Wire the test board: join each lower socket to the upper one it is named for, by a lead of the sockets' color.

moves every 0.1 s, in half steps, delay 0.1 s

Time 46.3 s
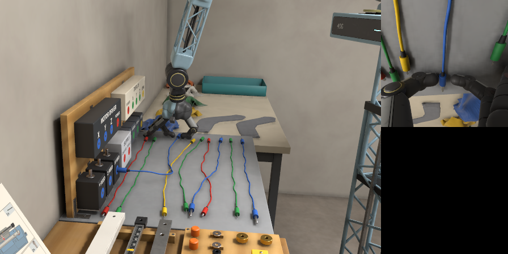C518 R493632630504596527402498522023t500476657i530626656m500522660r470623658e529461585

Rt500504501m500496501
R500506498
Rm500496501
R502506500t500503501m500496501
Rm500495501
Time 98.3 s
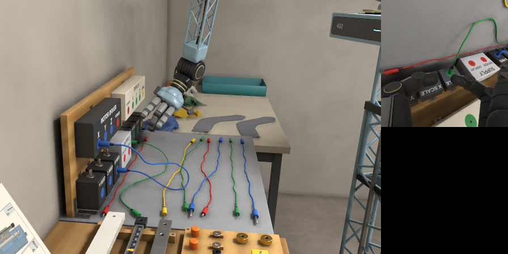C518 R466613593450576459506456411024t500475658i530621661m500522660r470625657e532453591

R495498503
hold
hold
R492522500506494501500
R484544500511488502500
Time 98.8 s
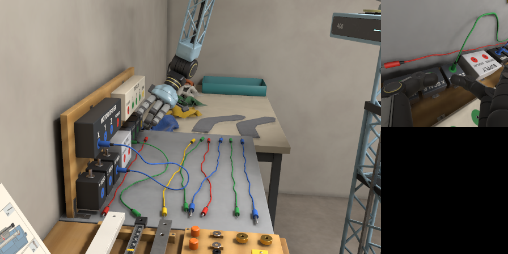C518 R463612595452576457508455411024t500475658i530623658m500522660r470625657e532455592

R480554501511488502500
R480550502511490502500
R484540502
R487530499
R500524500
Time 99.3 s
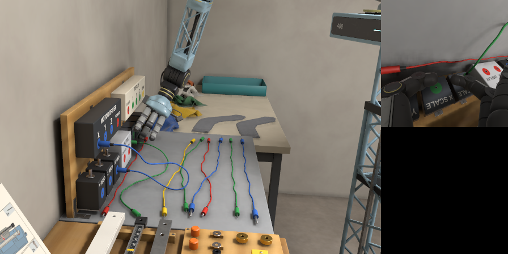C518 R459624595455579459517462409024t500475658i530623658m500522660r470625657e529467589

R512520499
R528512498
R538504496
R544500496t500501500
R544500496
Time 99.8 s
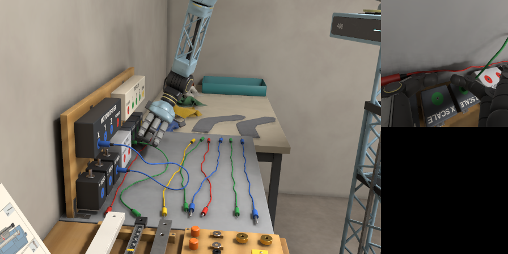C518 R463629595455579459516462409024t500475658i530623658m500522660r470625657e529469590

R544500496
R544500496
R544498496
R542498497500500500500
R542500497
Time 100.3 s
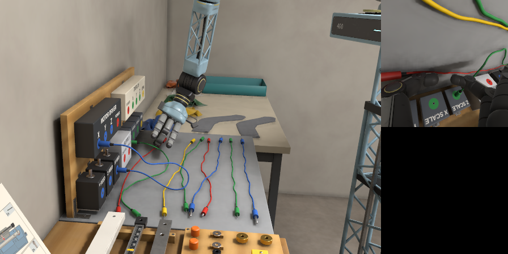C518 R475628593455579459516463409023t500476658i530623658m500522660r470625657e530465591

R544502496
R544500496
R540496497
R524482499
R506466501
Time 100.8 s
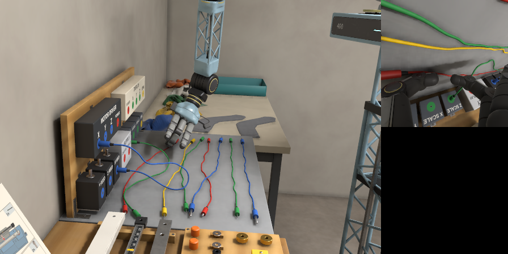C518 R486628593455580459516463409023t500476658i530623658m500522660r470625657e531462592

R496452501
R496444499
R498438498
R498440500
R500462500
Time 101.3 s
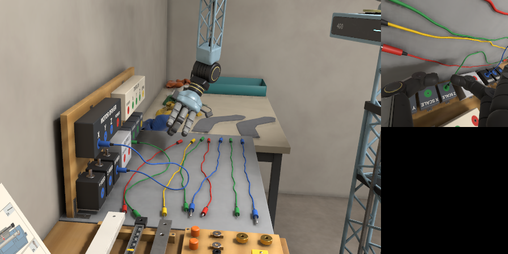C518 R487616593455580460516463409023t500476658i530623658m500522660r470625657e533450590

hold
hold
hold
hold
R522490481502502502500
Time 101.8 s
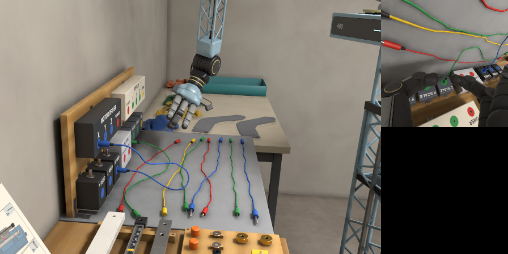C518 R487611593455580459516463409023t500476658i530624658m500522660r470625657e534446590

R548482460504504501500
R567474442504506501500
R573470434504506501500
R572474426504506501500
R564476420504506499500
